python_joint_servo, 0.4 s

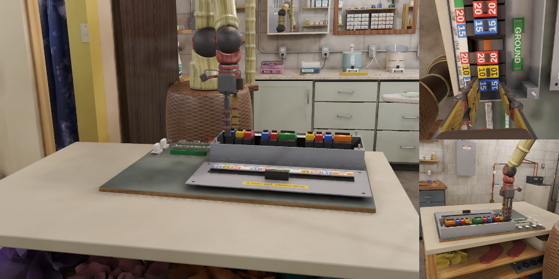R joints 0 7 38 102 0 32 -66, 508 3 91, 0 0 -100, 92 -40 0, 39. Torso joints 277. Camera 1852 -234 410, -96 12 -25, 13 99 -3
arm.servo_j([-0.004, 0.126, 0.667, 1.784, 0.000, 0.558, -1.160])
arm.gripper.move(0.039)
torso.move(0.277)

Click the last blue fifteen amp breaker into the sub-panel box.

arm.servo_j([-0.002, 0.175, 0.684, 1.757, 0.002, 0.530, -1.163])
arm.gripper.move(0.038)
